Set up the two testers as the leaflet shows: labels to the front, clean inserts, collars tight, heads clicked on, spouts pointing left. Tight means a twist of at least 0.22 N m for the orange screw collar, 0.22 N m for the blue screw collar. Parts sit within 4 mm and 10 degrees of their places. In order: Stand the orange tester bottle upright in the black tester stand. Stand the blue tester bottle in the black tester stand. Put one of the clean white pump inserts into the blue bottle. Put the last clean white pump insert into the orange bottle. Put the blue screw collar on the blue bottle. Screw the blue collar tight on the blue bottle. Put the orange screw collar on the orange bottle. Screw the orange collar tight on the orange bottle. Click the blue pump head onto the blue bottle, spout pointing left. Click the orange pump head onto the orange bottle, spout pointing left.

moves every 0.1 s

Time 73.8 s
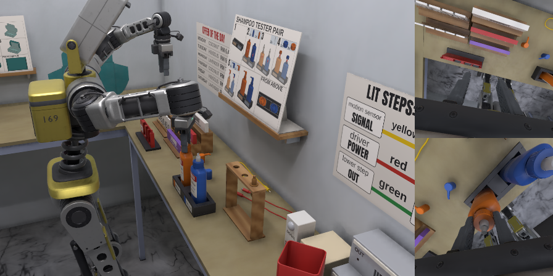C524 R479655579500600500470500405035e482584508 L453611672500600500541500409048e394582705

R500501499500546500500
R500500500500536500500e499494501
R500500500500522501500
R500500500500511501500
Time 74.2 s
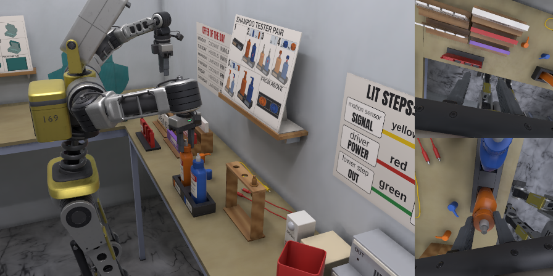C524 R479655579500600500426500433035e482582509 L453611672500600500541500409048e395582705

hold
R499500500500501500500
hold
hold
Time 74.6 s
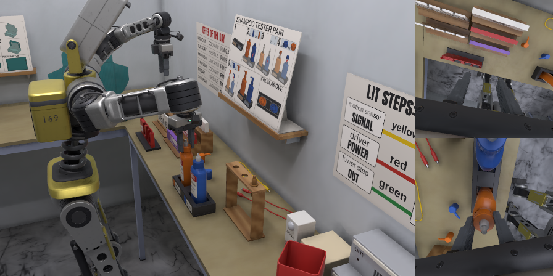C524 R479655579501600500423501436035e482582509 L453611672500600500541500409048e394582705

hold
R500500500500500501514
R500500500500500501511
hold
